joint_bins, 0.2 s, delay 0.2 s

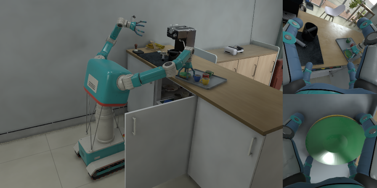R joints 115 59 -77 57 103 -105 -31, 614 -329 867, 0 0 -100, 56 83 0, 115, tips 0 -64 123, 64 0 123, 0 64 123, -64 0 123. L joints 116 68 -28 108 -103 82 30, 491 163 1180, 84 -48 -24, 10 -31 95, 120, tips 0 67 123, 66 0 123, 0 -66 123, -67 0 123. Torso joints 158. Base. Camera -775 -1761 1618, 50 75 -43, 84 -54 3

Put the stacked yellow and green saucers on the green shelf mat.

128 128 128 127 128 127 128 212 128 134 128 124 128 128 128 124 128 133 128 128 128 128 128 128 128 128 128 242 128 128 128 128 128 128 128 128 128 128 128 128 128 128 128 128
